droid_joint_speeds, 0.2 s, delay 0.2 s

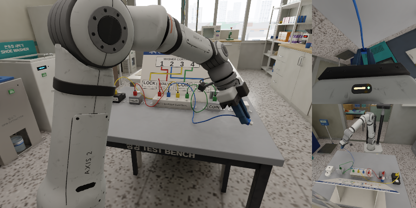R joints 38 10 98 -32 61 -83, 404 -406 103, -11 -51 -85, 86 -48 18, 17. Torso joints 215. Camera -117 -192 373, 91 13 -40, 12 -99 -3

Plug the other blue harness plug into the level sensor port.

[0.12, 0.16, -0.60, 0.57, 0.31, 0.06, 1.00, 0.000]
